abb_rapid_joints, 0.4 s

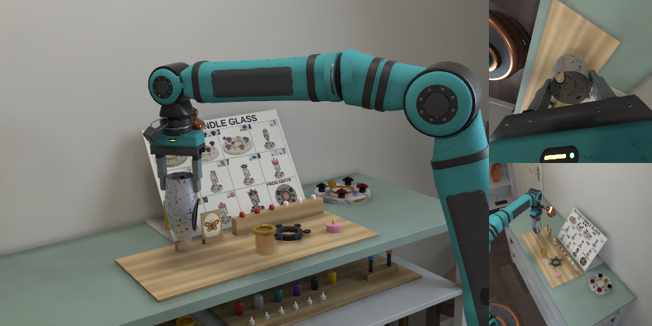R joints -44 11 83 0 86 83, 570 490 1001, 0 0 -100, 64 77 0, 68. Camera -759 833 1424, 90 -34 -27, -36 -93 -4
MoveAbsJ [-43.9,10.5,82.9,0.1,86.3,83.5], vmax, fine, tool0;
g_MoveTo 68.3;

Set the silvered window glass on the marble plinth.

MoveAbsJ [-37.2,7.7,81.6,0.2,90.1,84.0], vmax, fine, tool0;
g_MoveTo 58.4;
